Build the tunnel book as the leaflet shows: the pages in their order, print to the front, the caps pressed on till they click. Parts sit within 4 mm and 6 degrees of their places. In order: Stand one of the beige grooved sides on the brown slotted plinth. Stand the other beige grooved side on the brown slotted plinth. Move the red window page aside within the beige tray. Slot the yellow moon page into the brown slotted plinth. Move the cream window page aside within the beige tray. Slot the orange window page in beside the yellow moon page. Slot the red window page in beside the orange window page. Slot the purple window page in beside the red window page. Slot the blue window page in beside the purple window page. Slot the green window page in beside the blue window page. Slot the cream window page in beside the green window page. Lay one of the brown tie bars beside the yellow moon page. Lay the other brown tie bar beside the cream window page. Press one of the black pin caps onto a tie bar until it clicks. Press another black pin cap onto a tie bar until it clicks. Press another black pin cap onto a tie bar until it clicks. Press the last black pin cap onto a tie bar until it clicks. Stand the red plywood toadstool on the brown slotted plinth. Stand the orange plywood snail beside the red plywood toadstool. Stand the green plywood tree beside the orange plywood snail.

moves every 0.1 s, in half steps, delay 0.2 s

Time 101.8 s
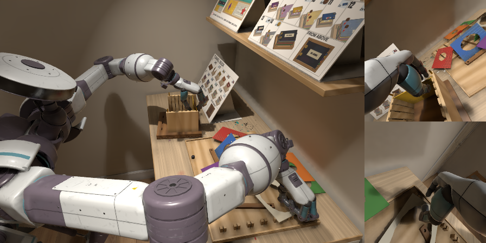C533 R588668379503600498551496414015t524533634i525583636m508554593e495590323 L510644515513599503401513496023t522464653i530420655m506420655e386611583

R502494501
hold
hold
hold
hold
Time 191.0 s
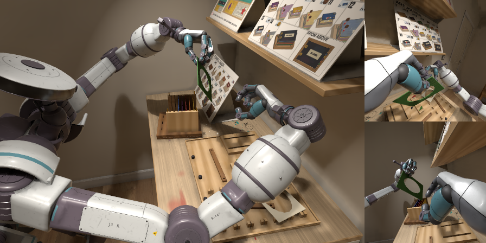C533 R547604434432556547525458587012t524535633i526580635m509554591e496649338 L512573480511568427407533517000t522454652i529436654m506436654e394599580

R522580440465538480500 L445566564545482507500
R521582442466538482500e464504402 L445566564544480509500
R521580442466540482500 L445568564546480509500e450504506
R521582442464540482500 L445568562546482509500e450504506
R520582443465538480500 L449562557542482508500
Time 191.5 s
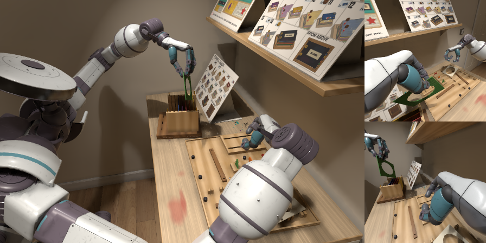C533 R554627417461581544552480583011t524536634i526580636m509554593e487651311 L497593499517591461403522509000t522454652i529436654m506436654e377601583

R521584446465538480500 L455556553536484508500
R523584447464540482500 L467546541529488507500
R523584447466540482500 L479532526521492506500
R522580451466536482500 L491516512
R518574455470534484500 L497504501
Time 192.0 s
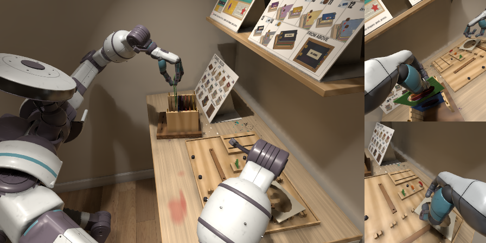C533 R562651401489596524578494562011t524536634i526580636m509554593e478651295 L485608515515599494401515500000t522454652i529436654m506436654e368604584

R515556467475526486500 L500500500502500501500
R511538477482518491500
R506520490
R501508498496502499500
hold
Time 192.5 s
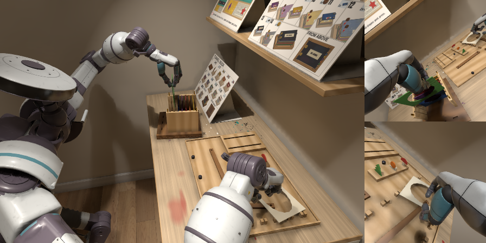C533 R567667391504600504590495542011t524536634i526580636m509554593e475653292 L485609516514599497401514499000t522454652i529436654m506436654e368604584

hold
hold
R500500500
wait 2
L500502500
L500506500501502503500
L501510503502504505500
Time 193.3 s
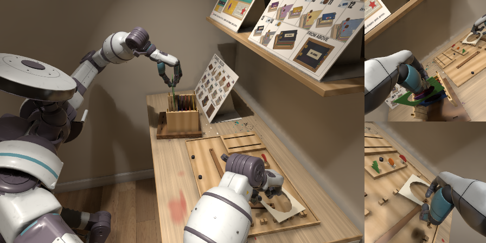C533 R567667391504600503590495542011t524536634i526580636m509554593e475653292 L485609516514599497401514499000t522454652i529436654m506436654e368604584

L501512503502504505500
L502512501503504503500
L500510500
L500508500
L500508500
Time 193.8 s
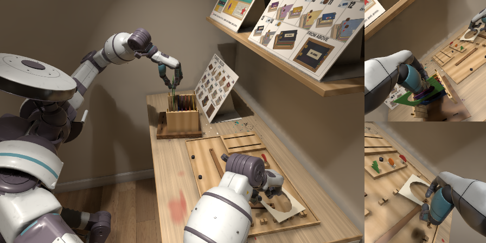C533 R567667391504600503590495542011t524536634i526580636m509554593e475653292 L485612516510599499401510503000t522454652i529436654m506436654e369604584

L500508500
L500508500
L500506500502500501500
L499508497504500500500
L500510494506500500500
